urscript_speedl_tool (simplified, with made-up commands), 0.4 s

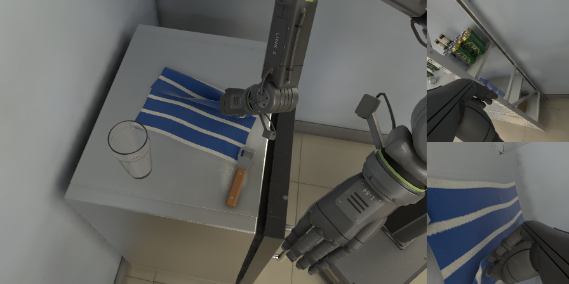R 63 744 521, 14 88 45, -99 9 13, 0, tips 13 31 105, 18 43 105, 4 43 106, -10 38 103, -23 39 92. L 143 455 134, 0 100 0, 83 0 56, 81, tips 13 10 103, 18 -89 104, 3 -90 105, -11 -90 102, -24 -88 86. Camera 775, 1 87 50, 100 -1 0

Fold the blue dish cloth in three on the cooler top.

right: speedl(in_tool([0.003, 0.001, 0.000, 0.00, 0.00, 0.00]), a=5)
right: rq_move(255)
right: set_thumb([0.000, 0.000, 0.000])
right: set_index([0.000, 0.000, 0.000])
right: set_middle([0.000, 0.000, 0.000])
right: set_ring([0.000, 0.000, 0.000])
right: set_little([0.000, 0.000, 0.000])
left: speedl(in_tool([0.000, 0.000, 0.000, 0.00, 0.00, 0.00]), a=5)
left: rq_move(0)
left: set_thumb([0.000, 0.000, 0.000])
left: set_index([0.000, 0.000, 0.000])
left: set_middle([0.000, 0.000, 0.000])
left: set_ring([0.000, 0.000, 0.000])
left: set_little([0.000, 0.000, 0.000])
